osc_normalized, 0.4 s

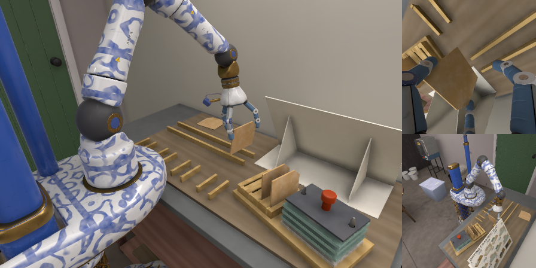R 484 -105 942, -1 -23 -97, 94 34 -9, 113, tips 0 -70 146, 48 28 148, -57 36 146. Base. Camera -169 -596 1360, 61 64 -47, 71 -71 -4

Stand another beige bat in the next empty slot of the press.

[-0.278, -0.511, 0.084, -0.154, -0.023, -0.080, -0.38, 0.000, 0.000, 0.000, 0.000, 0.000, 0.000, 0.000, 0.000, 0.000, 0.000, 0.000, 0.000]
